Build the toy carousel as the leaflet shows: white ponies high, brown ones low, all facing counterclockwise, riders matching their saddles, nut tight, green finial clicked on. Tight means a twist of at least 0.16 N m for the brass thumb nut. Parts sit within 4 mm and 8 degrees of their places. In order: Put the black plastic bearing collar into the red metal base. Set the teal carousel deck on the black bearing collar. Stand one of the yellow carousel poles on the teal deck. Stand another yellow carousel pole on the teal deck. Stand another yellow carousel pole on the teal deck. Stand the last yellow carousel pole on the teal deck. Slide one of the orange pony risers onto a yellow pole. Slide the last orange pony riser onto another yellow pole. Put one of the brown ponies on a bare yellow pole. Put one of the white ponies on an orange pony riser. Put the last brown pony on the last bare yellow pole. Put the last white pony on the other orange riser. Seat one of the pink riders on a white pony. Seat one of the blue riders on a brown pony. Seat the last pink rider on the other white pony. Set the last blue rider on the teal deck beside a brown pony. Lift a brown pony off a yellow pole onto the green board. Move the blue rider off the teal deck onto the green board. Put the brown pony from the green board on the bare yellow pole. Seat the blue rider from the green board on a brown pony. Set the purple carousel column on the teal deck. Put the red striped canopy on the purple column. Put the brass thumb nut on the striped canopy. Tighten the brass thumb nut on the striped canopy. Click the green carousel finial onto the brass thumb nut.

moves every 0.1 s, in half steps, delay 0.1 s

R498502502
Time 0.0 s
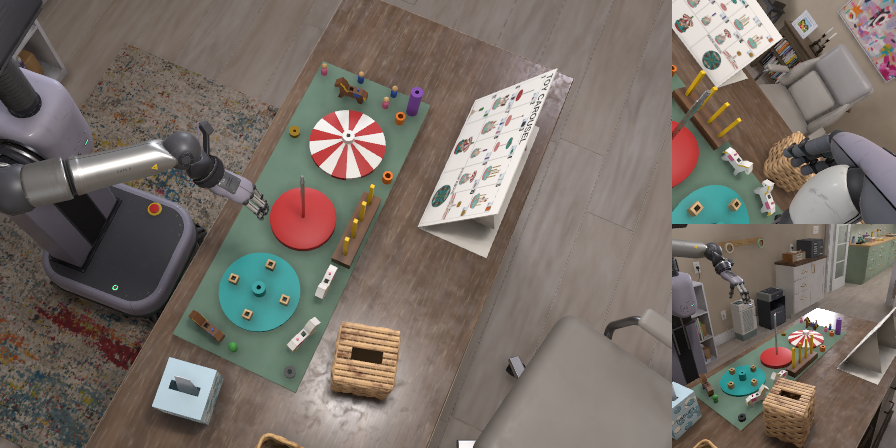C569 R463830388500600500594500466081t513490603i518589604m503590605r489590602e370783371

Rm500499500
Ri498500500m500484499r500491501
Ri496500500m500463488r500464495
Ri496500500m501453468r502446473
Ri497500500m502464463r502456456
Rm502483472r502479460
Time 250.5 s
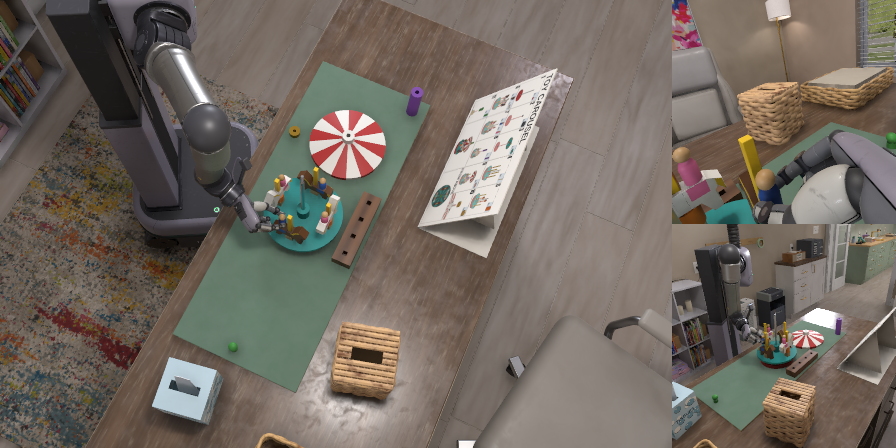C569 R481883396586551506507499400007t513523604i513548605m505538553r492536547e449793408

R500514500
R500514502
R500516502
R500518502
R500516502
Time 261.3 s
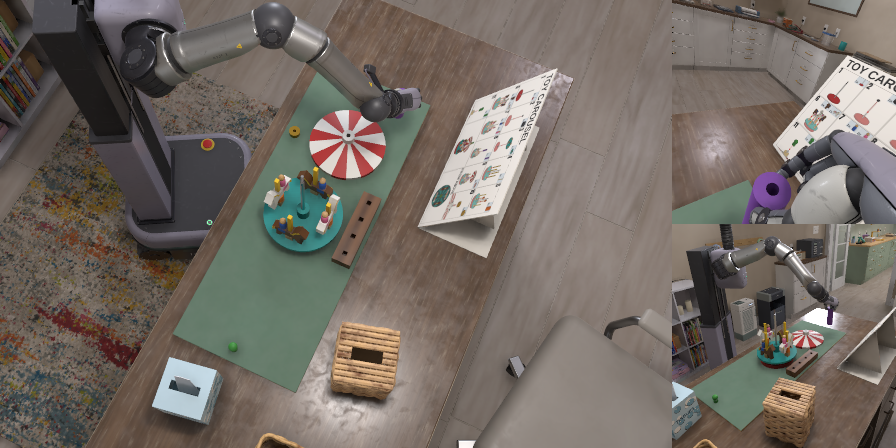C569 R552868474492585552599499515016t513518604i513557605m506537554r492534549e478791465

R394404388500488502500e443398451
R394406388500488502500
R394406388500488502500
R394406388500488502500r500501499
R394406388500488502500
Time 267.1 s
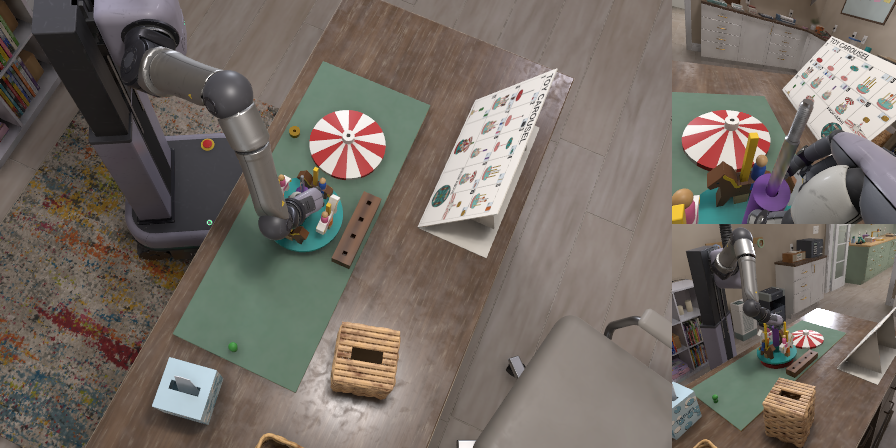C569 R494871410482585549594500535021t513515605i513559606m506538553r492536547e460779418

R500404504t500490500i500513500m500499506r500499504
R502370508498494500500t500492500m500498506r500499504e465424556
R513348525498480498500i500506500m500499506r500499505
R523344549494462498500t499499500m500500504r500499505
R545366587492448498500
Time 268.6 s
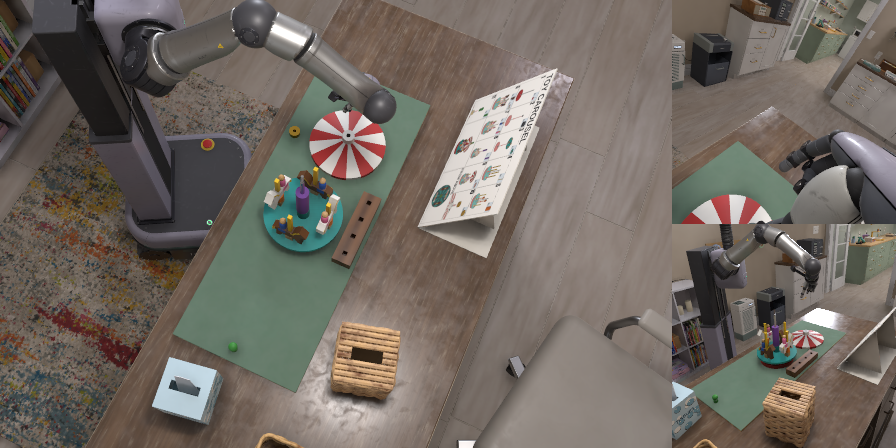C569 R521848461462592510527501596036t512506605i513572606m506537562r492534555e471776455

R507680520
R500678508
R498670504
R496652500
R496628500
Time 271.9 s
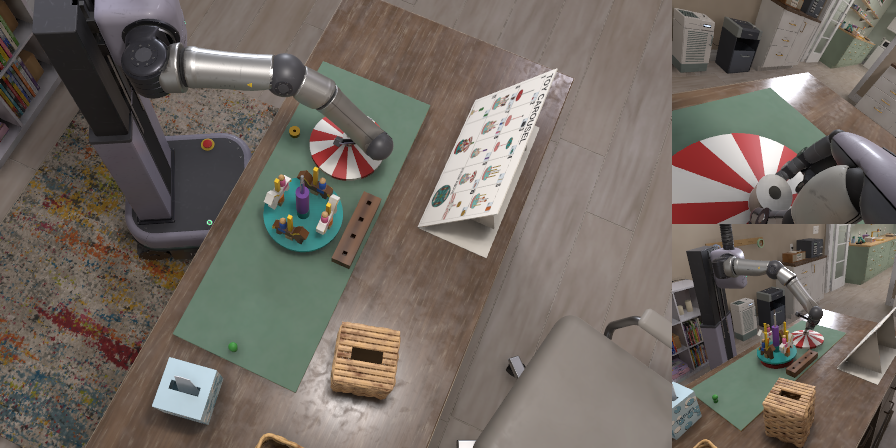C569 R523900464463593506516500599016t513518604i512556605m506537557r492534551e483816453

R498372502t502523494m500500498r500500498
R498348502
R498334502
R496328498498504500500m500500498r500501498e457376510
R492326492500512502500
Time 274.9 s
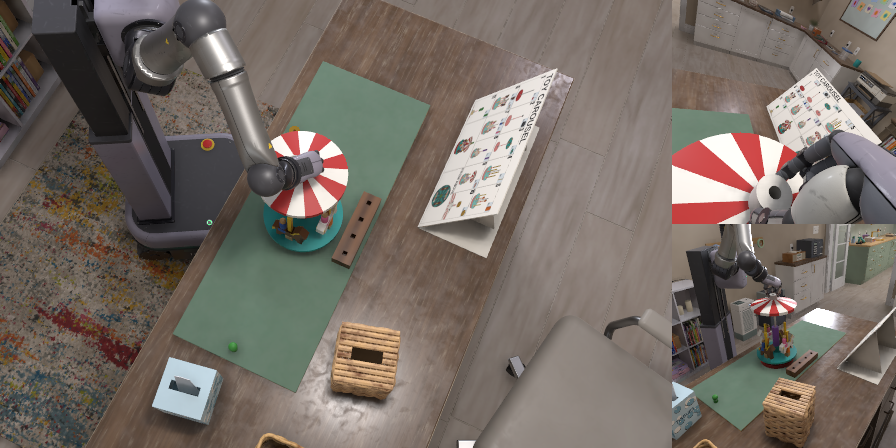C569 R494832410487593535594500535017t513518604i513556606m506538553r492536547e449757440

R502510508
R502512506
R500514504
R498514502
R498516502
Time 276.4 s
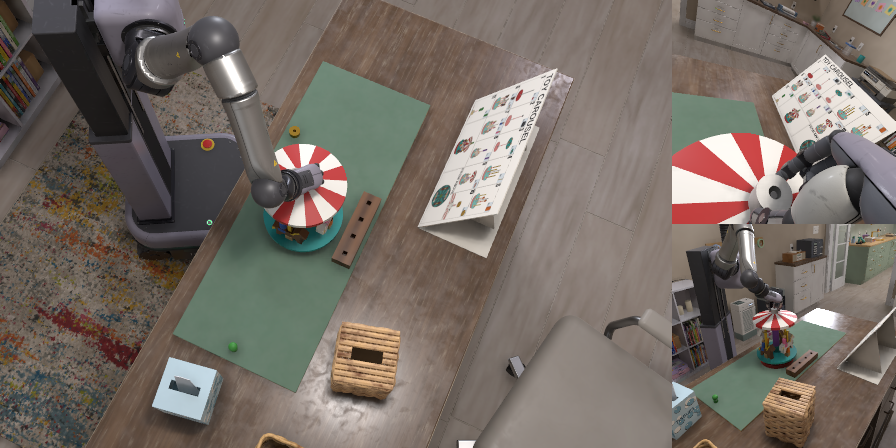C569 R494850410487593534594500535017t513518604i513556606m506538553r492536547e454763435

R498538504e503510484
R498530502
R500522502
hold
hold
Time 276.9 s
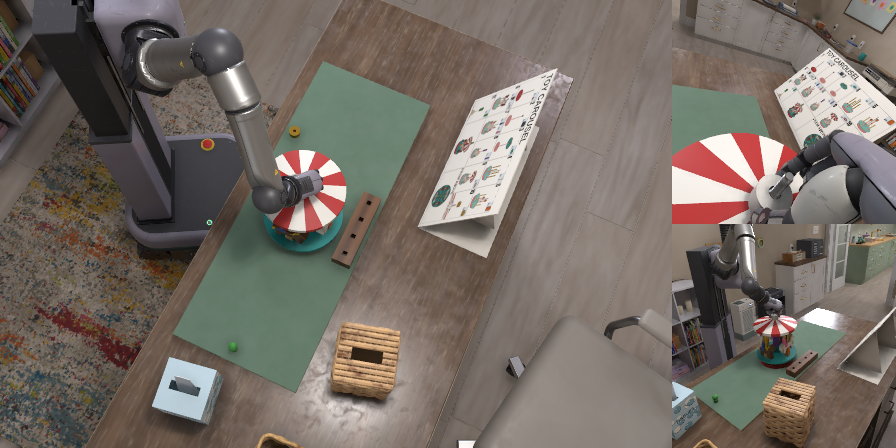C569 R494856410487593534594500535017t513518604i513556606m506538553r492536547e456766431

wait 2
Rt502512498i502488497
R498500502t500499500i500499500
R498498502t500498500i500501500
R498492504t500498500i500503500
R498474504t500497500i500504500
R497452510t500493500i500509500m500499502r500499502
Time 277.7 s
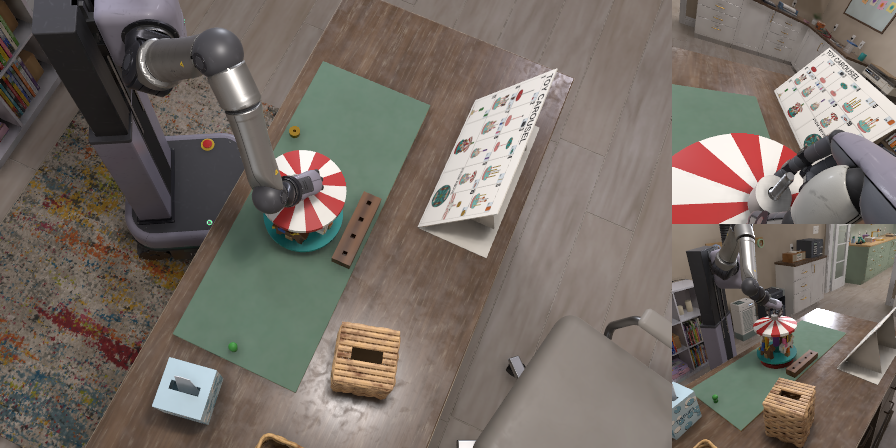C569 R494856410487593534594500535021t513515605i513559606m506538553r492536547e456766431

R496444540494496498500t500490500i500513500m500500505r500499504
R489450580490492495500t500494500m499500506r500499504
R485484619486488493500m499500505r500499505e464450596
R482522643484488493500m500500504r500499504e468460594
R481558651482486493500m500499504r500499503e477474581
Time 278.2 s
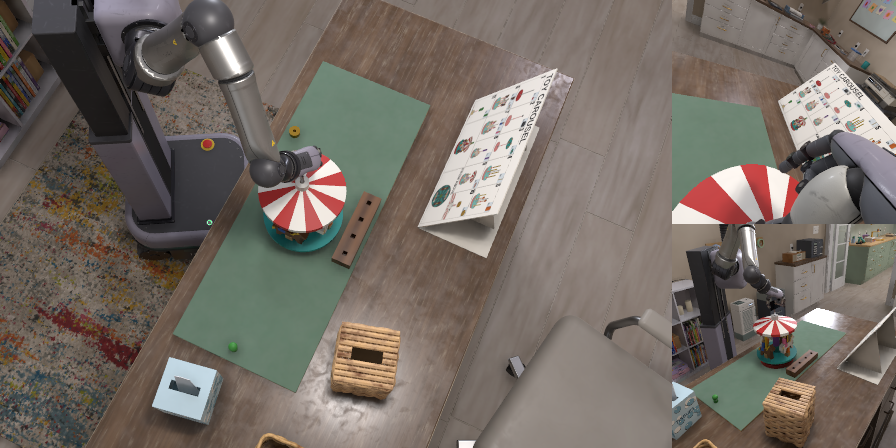C569 R493848422488595529592500539035t513507605i513572606m505537559r492534553e452759442

R481578651480486493500r500500502e488486571
R481588649481486491500e500498562
R479594647483486491500e514510561
R478604639483486491500e536528566
R478614629483486491500e555550579
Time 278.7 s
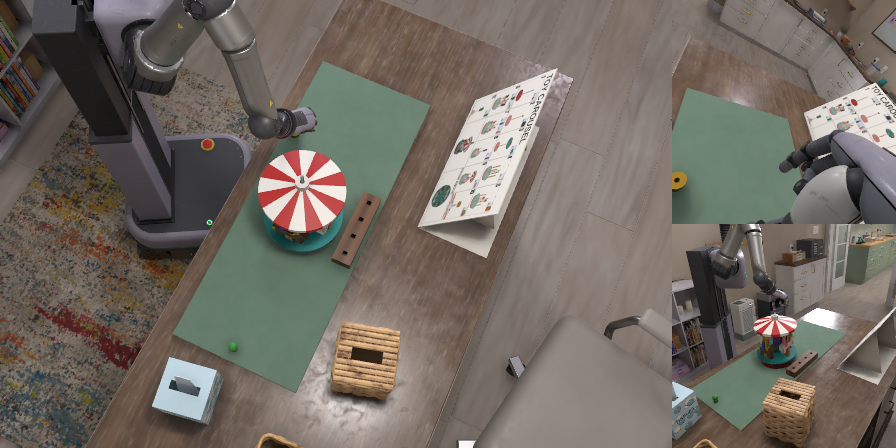C569 R490863451492598516588499547035t513507605i513572606m505536562r492534555e451757456

R479630613483486489500e575576583
R482642597483486489500e584596569
R486648575483486489500e588610541
R491646552485488489500e581620527
R494634530e572612500
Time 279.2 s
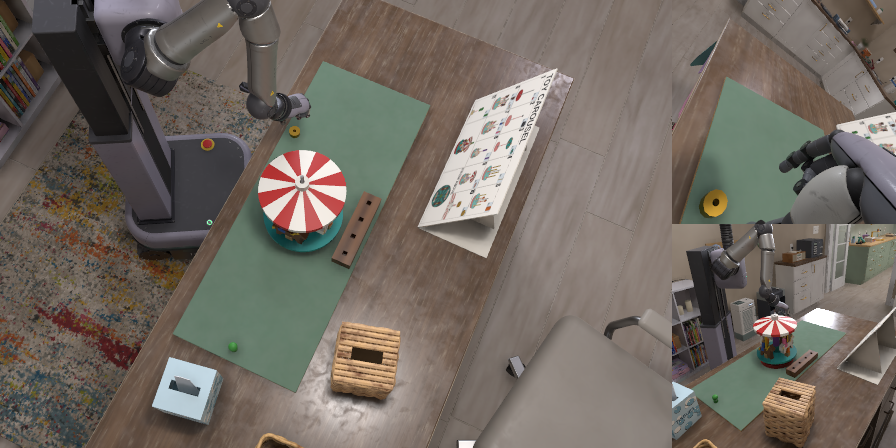C569 R487888471497600504583500556035t513507605i513572606m505536562r492534555e466773470

R497616514e557600489
R498578506498498498500e535564482
R498544502
hold
hold
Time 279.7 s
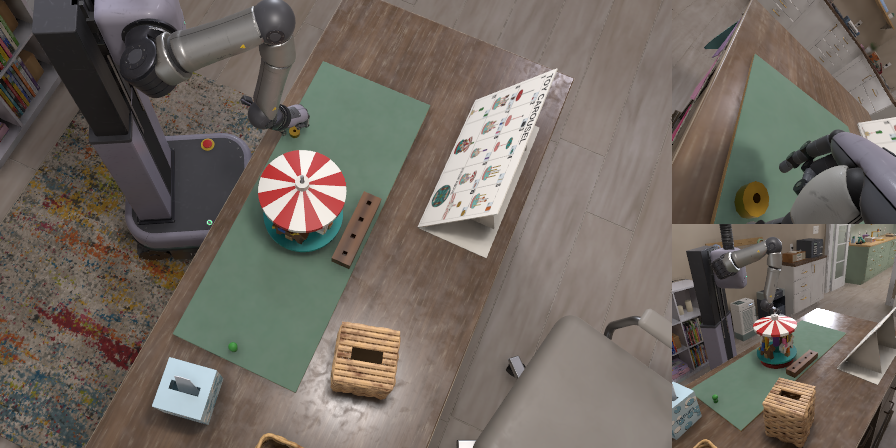C569 R487906473500600500581500558035t513507605i513572606m505536562r492534555e478792469

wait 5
R498502500
hold
hold
R500512500t500504500i500497500
R500522500498500498500
R500530500t500504500
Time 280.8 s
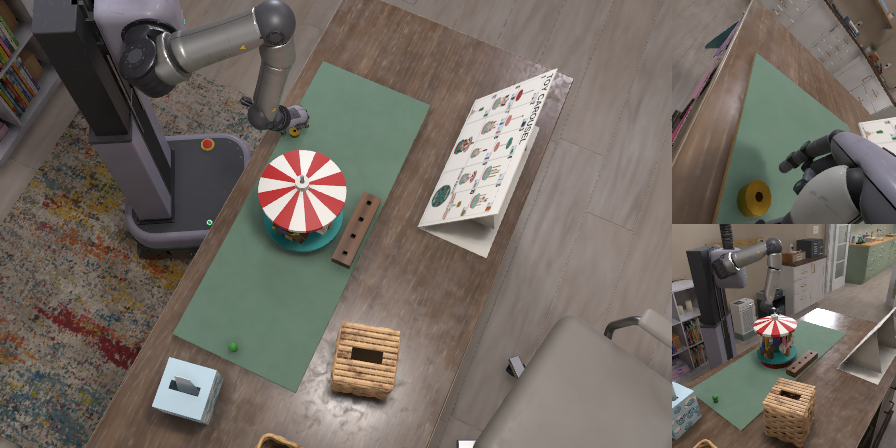C569 R486907473500600500581500558033t513508605i513571606m505536562r492534555e478793469

R500532500t500504500i500497500
R498528502500500500500t500504500i500496500
R498520502t500504500
R500512502t500504500i500495500
Rt500504500i500494500
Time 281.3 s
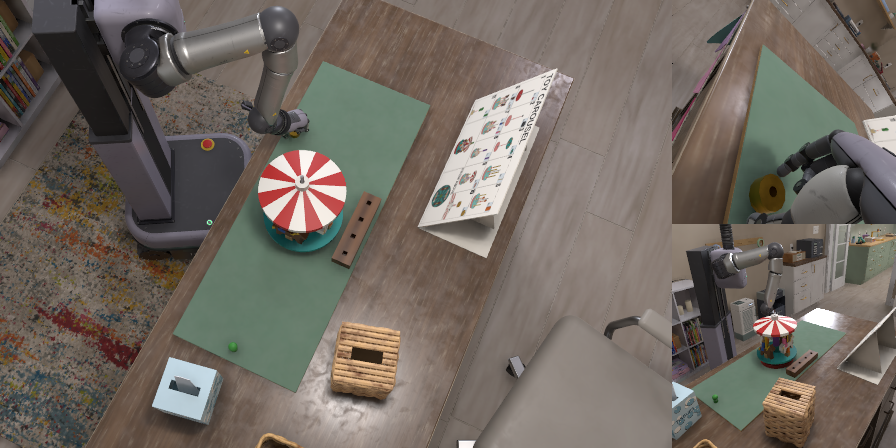C569 R487912473500600500581500558025t513514605i513566606m505536562r492534555e480798469

Rt500504500i500494500
Rt500504500i500493500
Rt500505500i500493500
Rt500505500i500493500
Rt500502499i500496499
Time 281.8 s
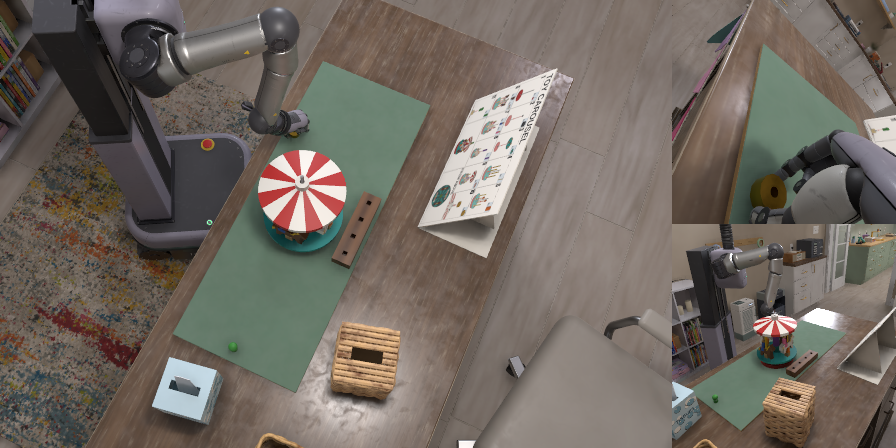C569 R487912473500600500581500558016t513519605i513558606m505536562r492534555e480799469

Rt500506498i501492497m500500499r500500499
R498498500t501510497i502488496m500500497r500500497
R498474500t501513497i502488496
R500444500t500509498i501492498m500500497
R500406496500492500500m500500497r500500498
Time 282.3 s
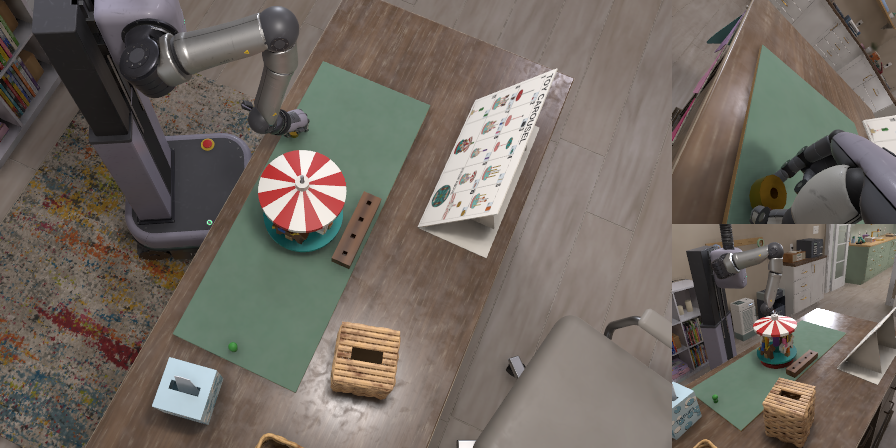C569 R487910473500600500581500558015t513519604i513556605m505537560r492534553e480798469

R501378490500482500500r500500498
R502356472500466500500t501510498i501491498m500500497r500500498
R503348454500456500500t501511498i501489498r500500498e394338424
R506350430500448500500t500512497i501489497m500500498r500500498e383354409
R507358410500444500500t500512498m500500498r500500498e384382423
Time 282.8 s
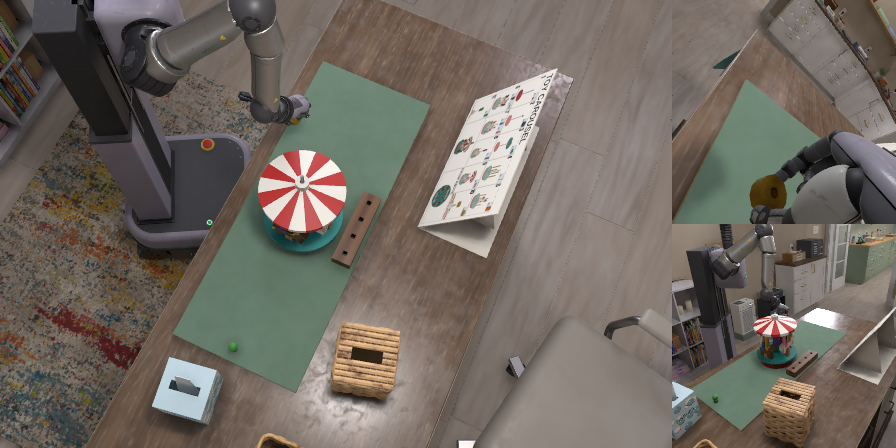C569 R488885468501600501570499571015t513519604i513556606m505537556r492534550e469774462

R510370390498442500500i502488497m500500498r500501498e403416448
R511380376498442500500m500501498
R510388366496444502500
R508394360496444504500
R509398354496444504500r499501499
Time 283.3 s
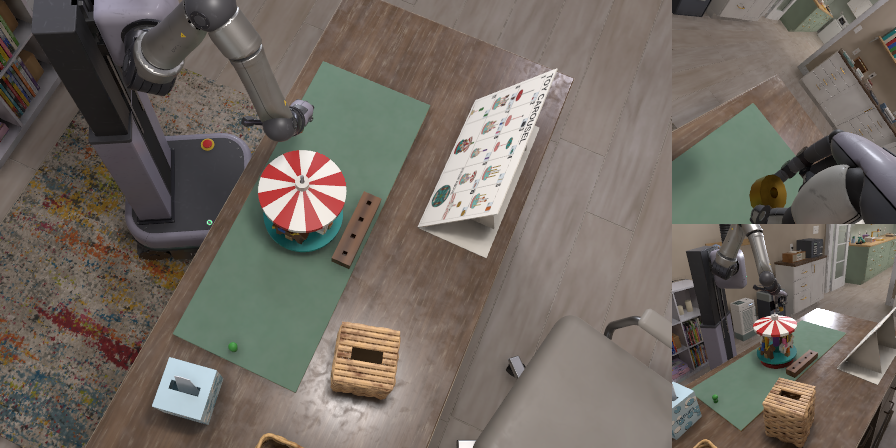C569 R490860447503600501538498592015t513520605i513556606m505538553r492535548e453758451

R511402354498442504500
R510408356498442504500
R510422364498444504500e523528447
R509456384498456504500e531534452
R507490412498468502500
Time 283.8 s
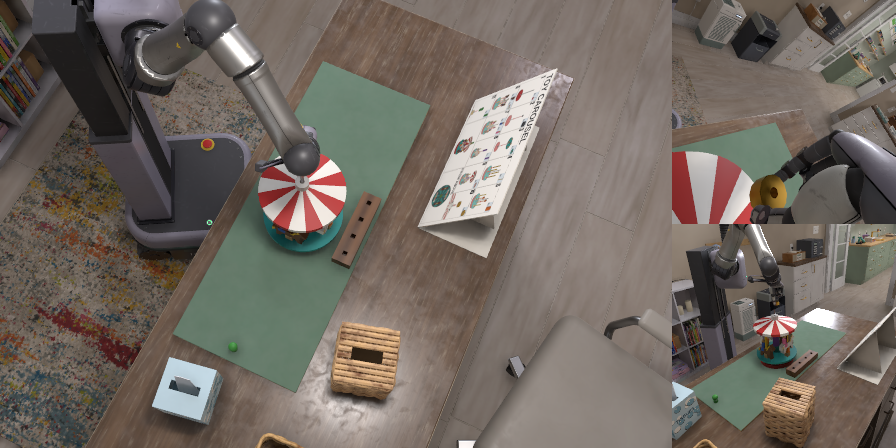C569 R493842419501600501501499600015t513520605i513556606m505538553r491536547e453759442

R505508446
hold
hold
R498502500
hold
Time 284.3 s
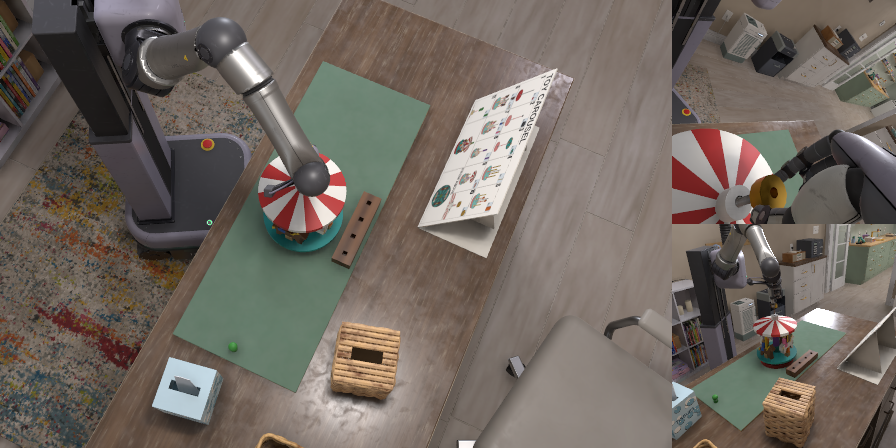C569 R494842410500600500491500600015t513520605i513556606m505538553r491536547e457765436

hold
R500504504500500502500
R500508506
R500510506
R500512504
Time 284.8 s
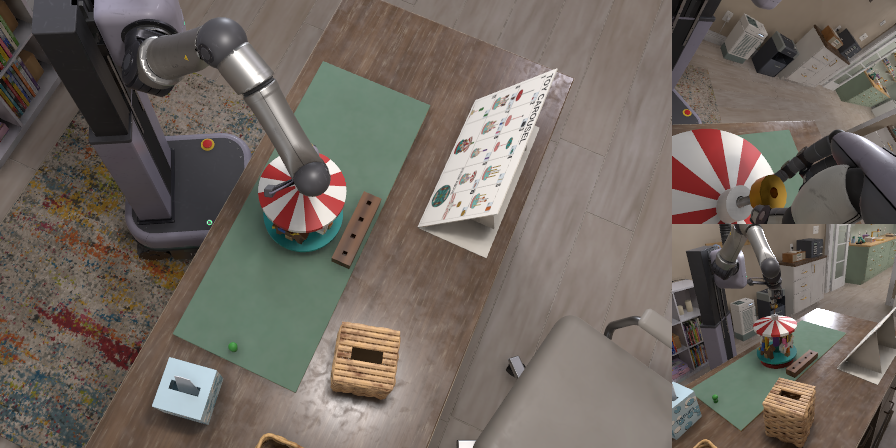C569 R494843410500600500491500600015t513520605i513556606m505538553r491536547e458765436

R498514502
R498514502
R498518502
R498520504
R498526504
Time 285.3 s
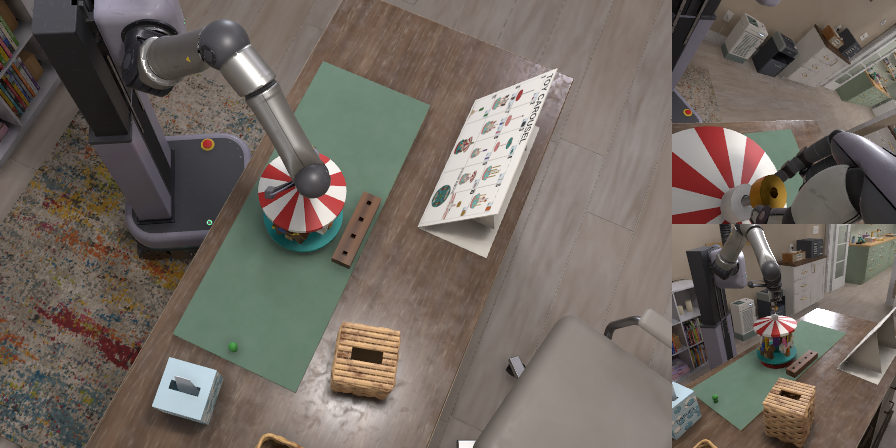C569 R494846411499600500491500600015t513520605i513556606m505538553r491536547e459766436

R498528502
R498528502
R500524502
hold
hold
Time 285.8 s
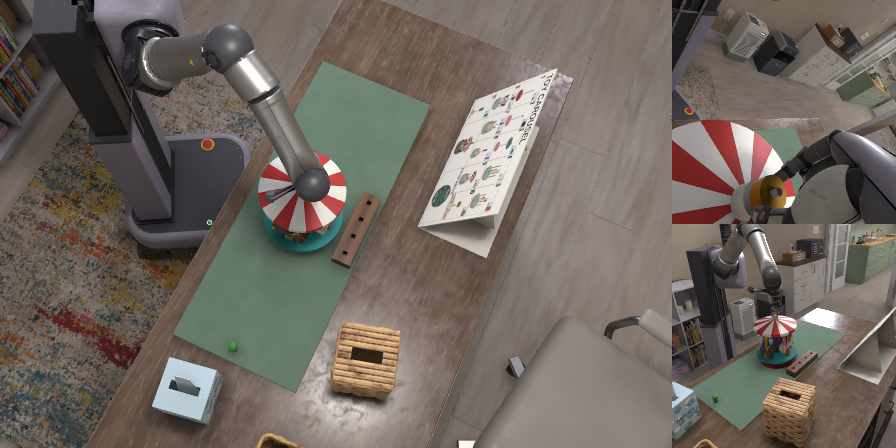C569 R494850411499600500491500600015t513520605i513556606m505538553r491536547e460768435

hold
R498502502t500509498i501491498
Rt500503499i500497499
R498502500t500499500i500501500
R498502498t500498500i500502500
R500502496t500497500i500503500
R500502494t500496500i500504500
R500502492t500489500i501513499m500499504r500499504
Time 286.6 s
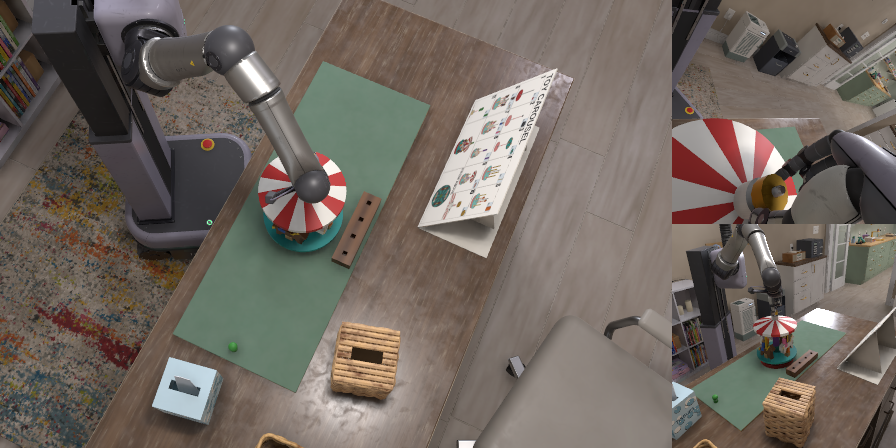C569 R494851410499600500490500600019t513517605i512560606m505538553r491536547e461768435

R499502490t500482500i501523499m500499506r501498505
R499502490t500484500m500499506r501498507
R499502490i500510500m500500505
R501502490m500500504r500500503
R501502490r500500502
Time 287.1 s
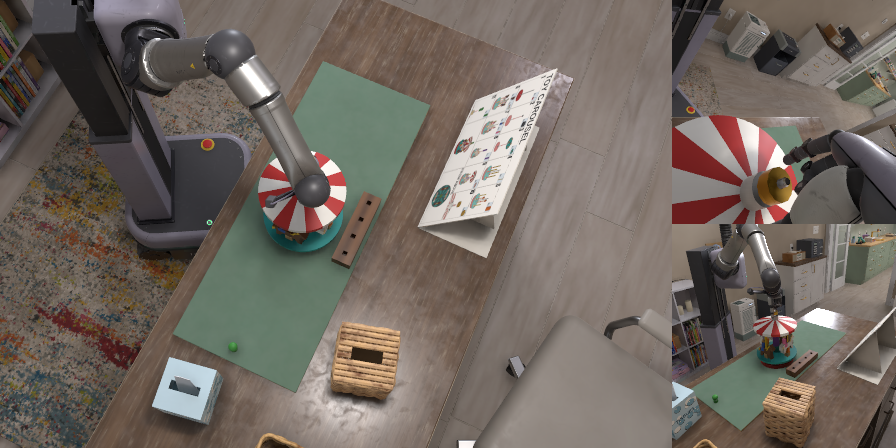C569 R494851408499600500491500600048t513498605i513582605m505536560r492533554e461769433

R501502490i500499500
R501502490
hold
R498500496
hold
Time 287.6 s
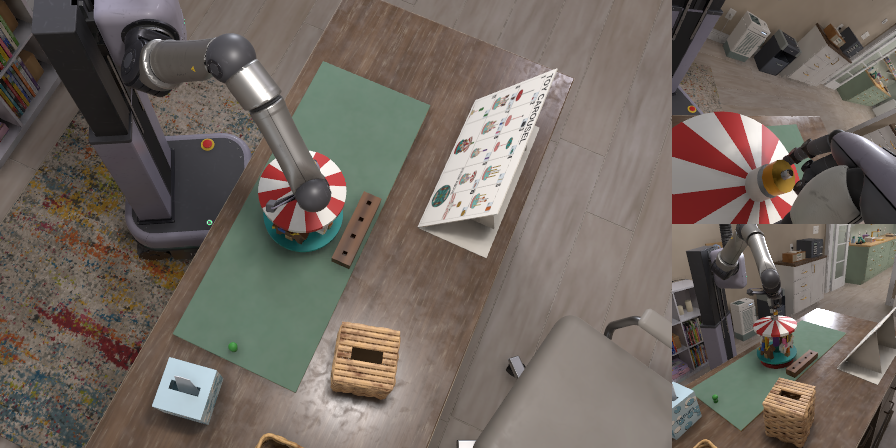C569 R494851406500600500491500600049t513498605i513581605m505536562r492533555e461770432

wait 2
R500502502
hold
R508502498500500498500
R523502489
R529502478
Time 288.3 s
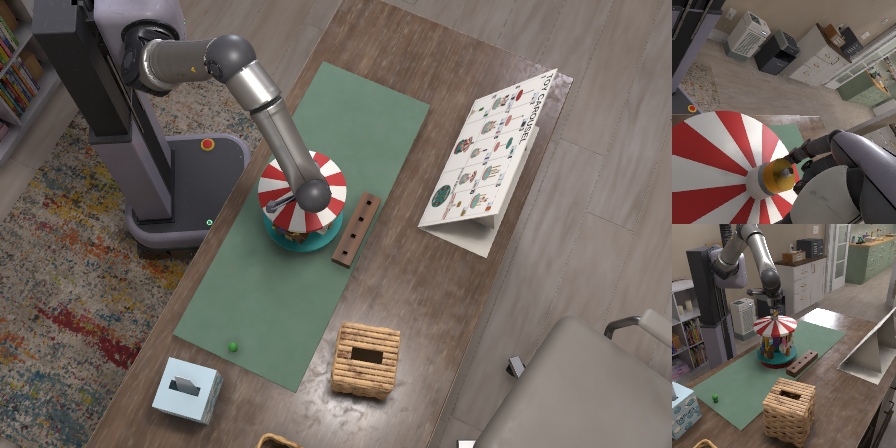C569 R495851405500600500491500600049t513498605i513581605m505536562r492533555e461771432

R530502468
R516502461
R498502458i500496501
R478502461
R462502472i501494502e479488483
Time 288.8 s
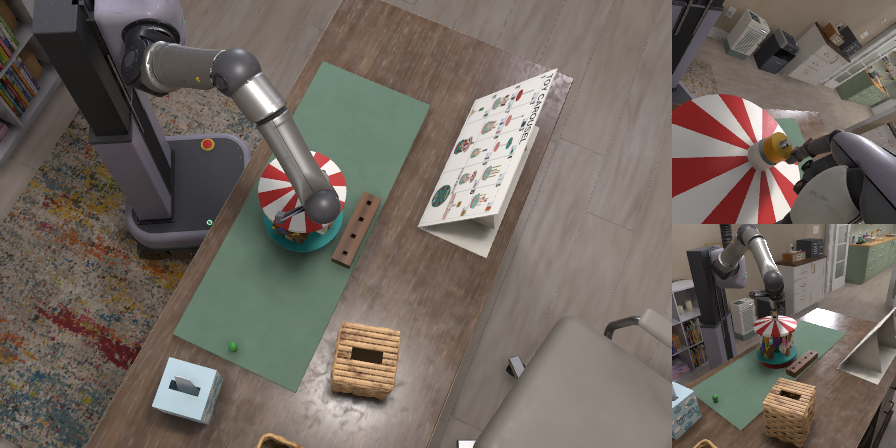C569 R499851399500600500491500600050t513498605i511584604m505536562r492533555e463775427

R452500491i502494502
R449500513
R460498532i503501500
R477500545i502503499
R501502546500498500500i502507499
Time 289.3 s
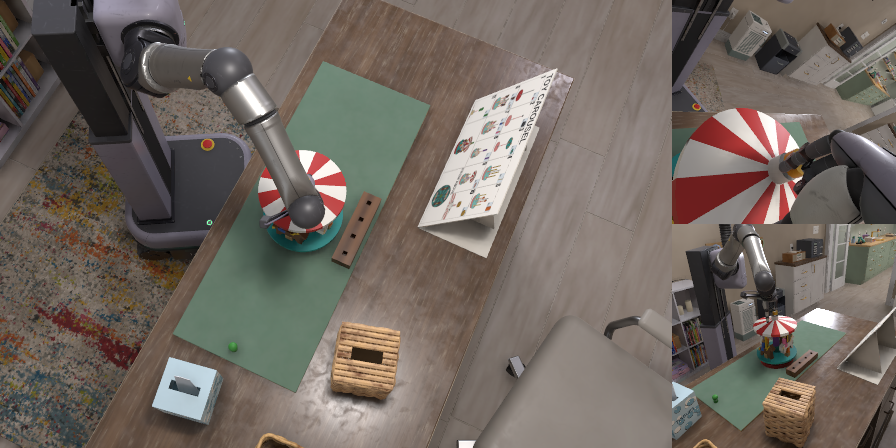C569 R491851398501600500491500600044t513498605i513572607m505536562r492533555e460772426

R519502543i501511498
R536502532i499512498
R547500515i497511498
R546502495i496505498
R536502474i497500500
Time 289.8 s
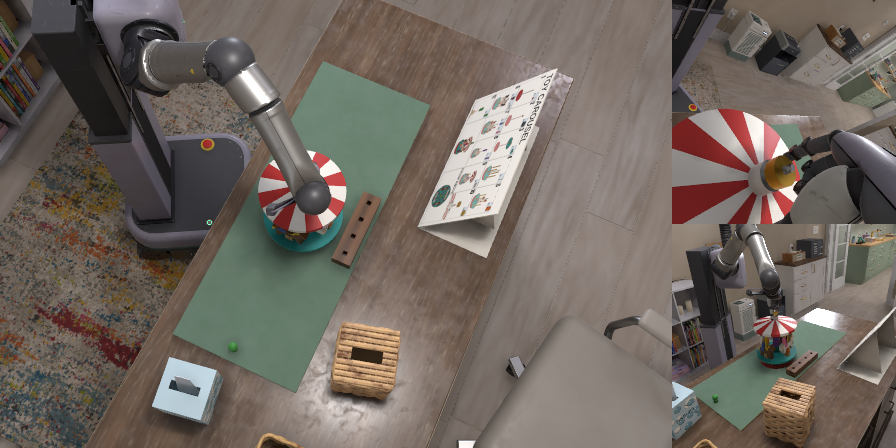C569 R496851404500600500490500599050t513498605i514585605m505536562r492533555e461771430

R514502463i499497501
R496500460i500496501
R478500465i500494501
R463502476i501494501
R452502491e476476497
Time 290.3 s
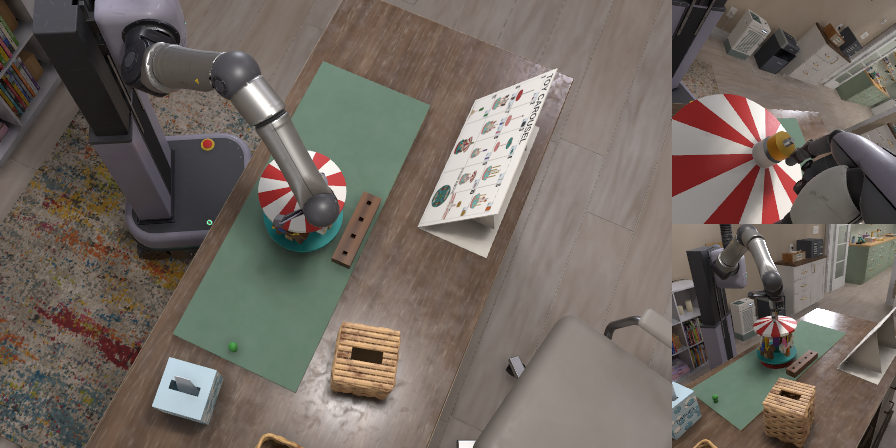C569 R498851397501600500490500600049t513498605i510583604m505536562r492533555e463776426

R449502511i504497501
R458500530i504502501
R475500545i504504500
R499500550i502507500
R519500545i501510499
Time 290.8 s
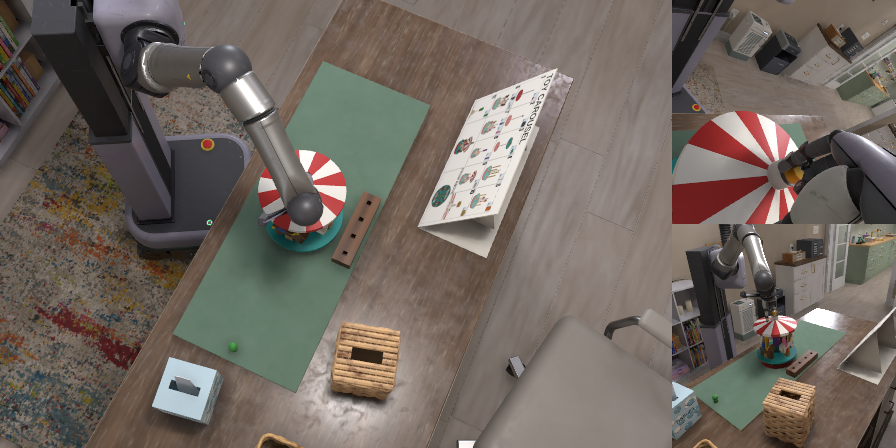C569 R491851399501600500491500600044t513498605i515572607m505536562r492533555e460771427

R536500532i500511498
R545502515i499509498
R545502493i498504498
R534504474i496500499
R514502463i497497500
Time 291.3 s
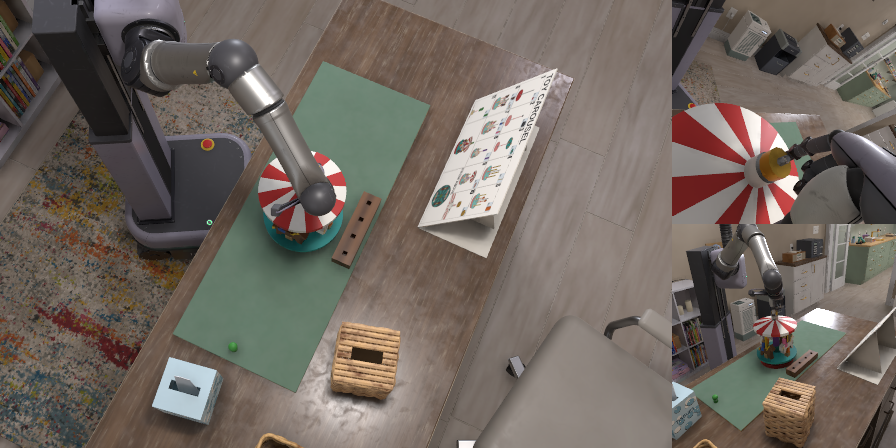C569 R498851403500600500490500599051t513498605i515586604m505536562r492533555e462772430

R496502460i497496501
R478500465i499494502
R463500476i501494502
R452500493i503493502
R449502511i504495501e475468509
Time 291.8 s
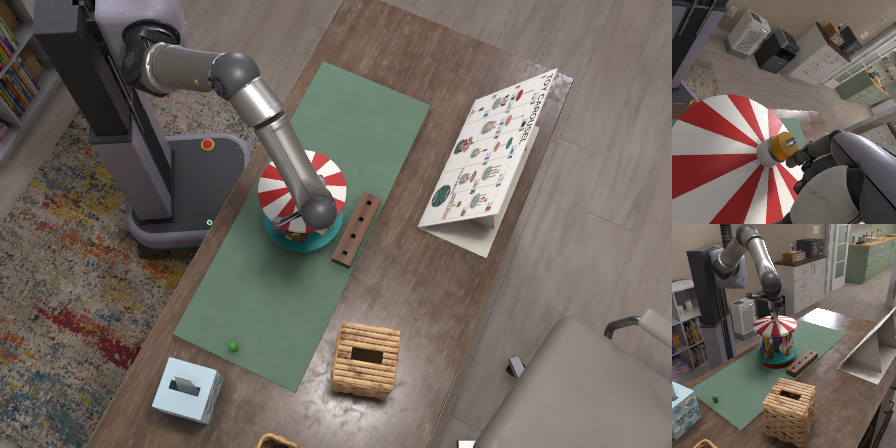C569 R497851397501600500491500600048t513498605i509580605m505536562r492533555e463776426

R456500529i504500500
R477500545i503504500
R501500550i501507499
R521502549i500510499
R528500540i499510498
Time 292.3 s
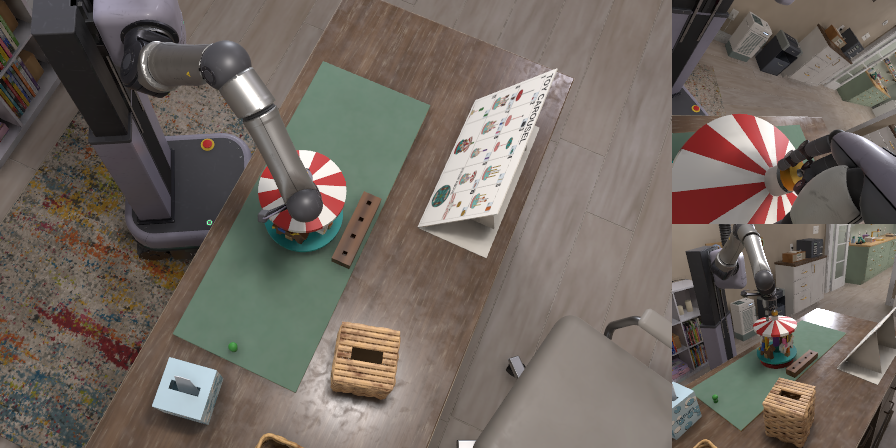C569 R491851401500600500490500600045t513498605i516574607m505536562r492533555e460771429

R525500525i499509498
Ri498504499
Ri498499500
R498502502i498497501
hold
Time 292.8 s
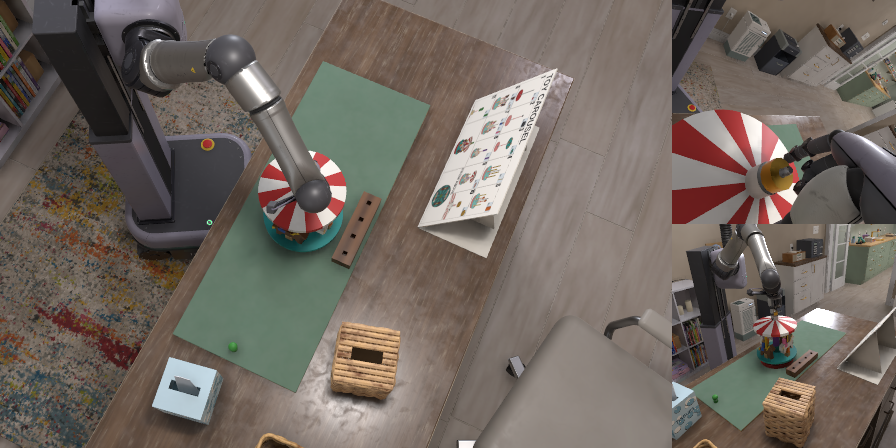C569 R495851405500600500490500600050t513498605i513583605m505536562r492533555e461771431

hold
hold
R514504495
R527504486
R532506472
R524504461i500499500
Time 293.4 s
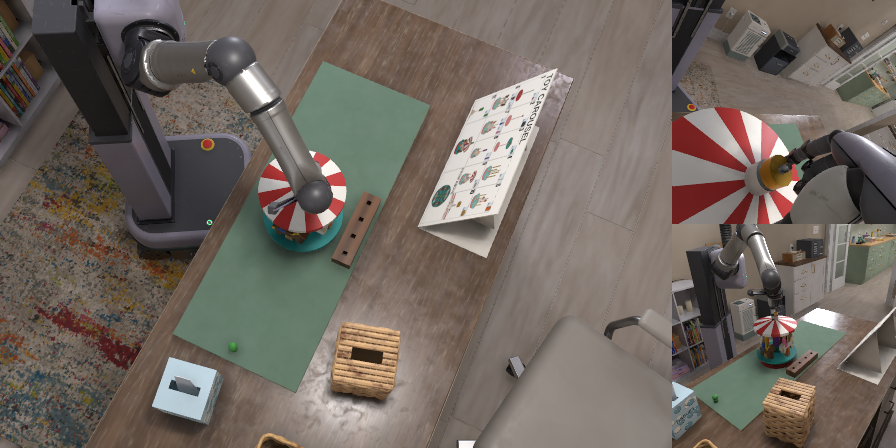C569 R496851405500600500490500600049t513498605i513581606m505536562r492533555e462772431

R507504456
R487502455i500496500
R468502468i501497500
R455500481i502496501
R450500503e478468505
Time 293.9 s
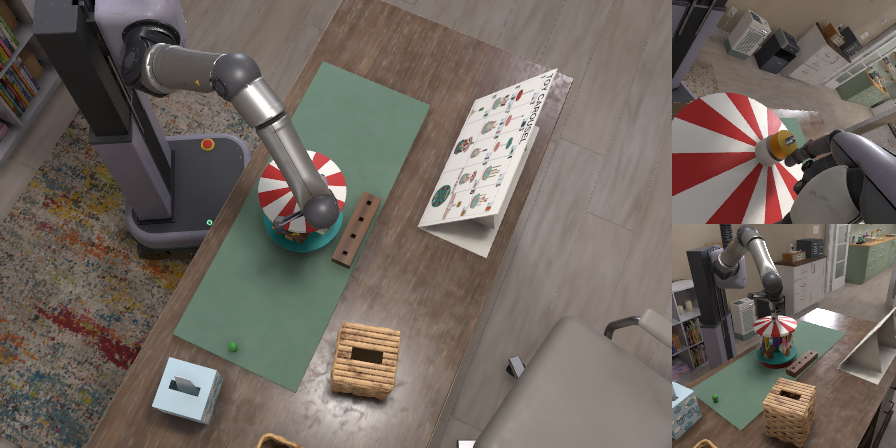C569 R498852397501600500490500600048t513498605i511581605m505536562r492533555e463776426

R453500523e477462517
R470498540498500500500i502503500e482464525
R487500549
R511500549i501508499
R530500542i499508498
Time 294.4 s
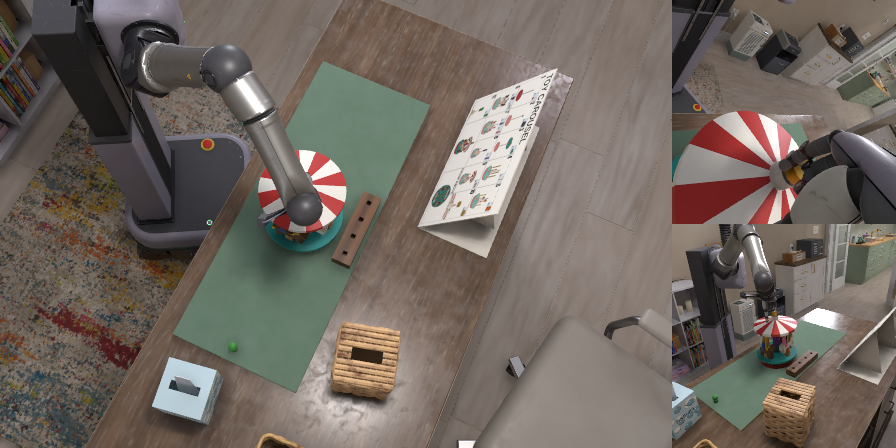C569 R490852399501600500491500600045t513498605i514574607m505536562r492533555e460771428

R543500525i499509498
R550502503i497506498
R543502481
R528504466i498498501
R504502458i499496501
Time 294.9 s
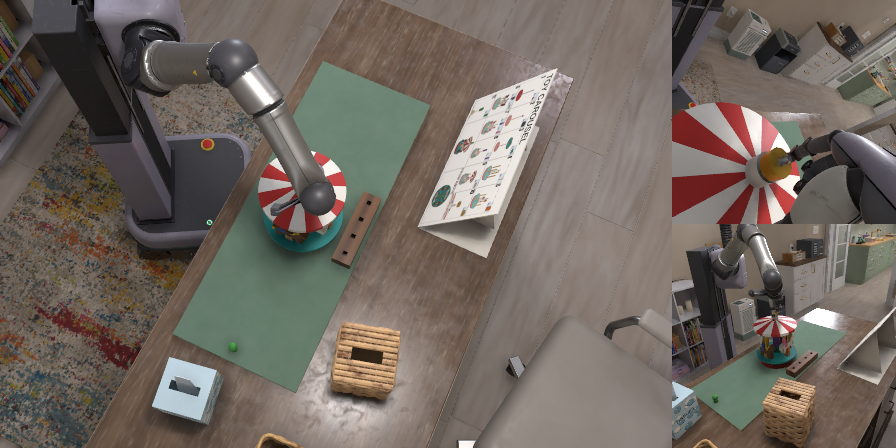C569 R498852403500600500490500600050t513498605i513585604m505536562r492533555e463773430

R486500459
R468500468500500500500i501495501
R455500481
R450502503
R451500523i504500501e477464515
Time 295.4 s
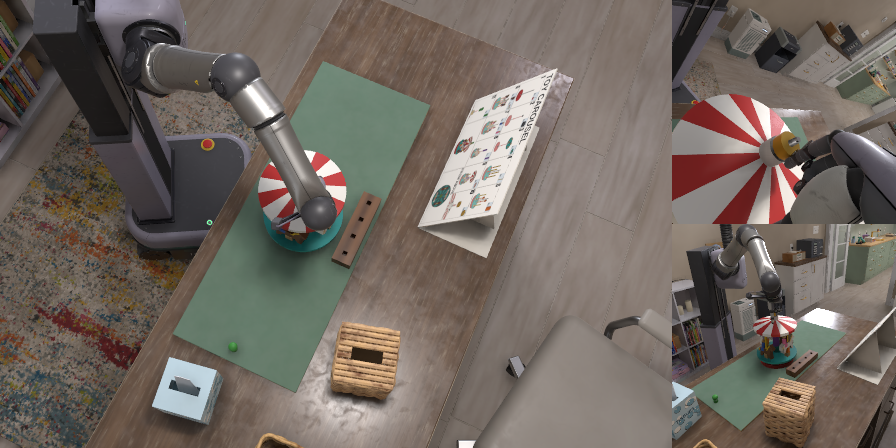C569 R497852396500600500491500600047t513498605i510578605m505536562r492533555e462776426

R470500540i502502500
R489500549i502504499
R511500547i501506499
R530502538i499507499
R543500523i499507499
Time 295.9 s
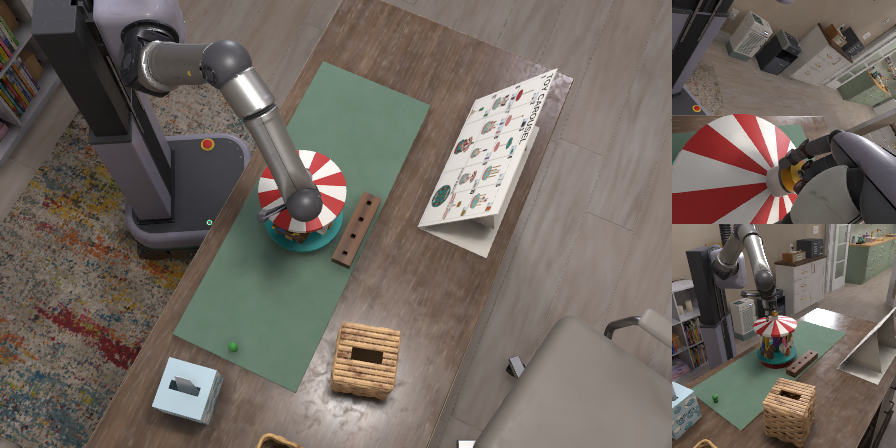C569 R491852402500600500491500600046t513498605i515576606m505536562r492533555e460771429

R548500505i499506499
R541502482i498501499
R528504466i498499500
R507502456i498497500
R487500457i499496501
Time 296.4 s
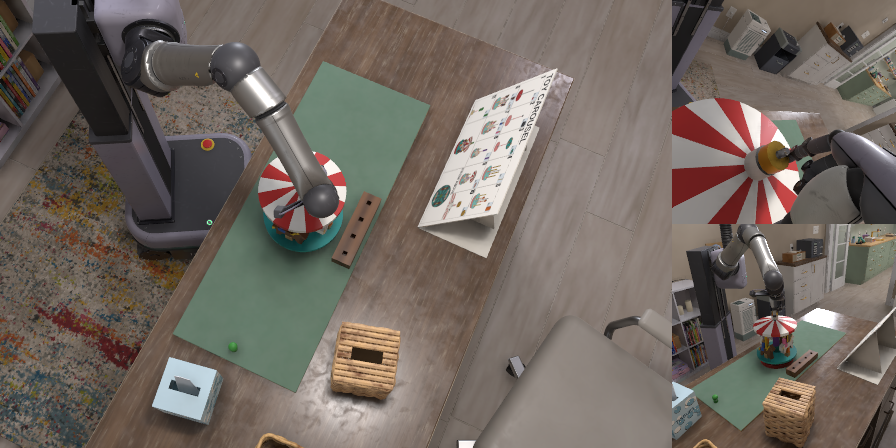C569 R499852402500600500490500600050t513498605i514585605m505536562r492533555e463774429

R468500466i500495501
R455502481i501496501
R448502503i502497501
R451500523i503500501e477464515
R468498540i503503500
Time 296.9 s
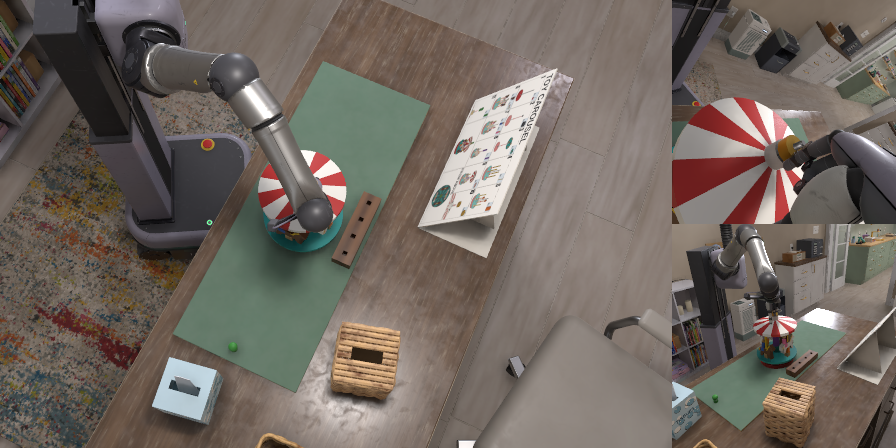C569 R494852396500600500491500600046t513498605i511577606m505536562r492533555e462775426

R487500549
R511500551i501508499
R527502546i500509498
R528500532i499509498
Ri499506498
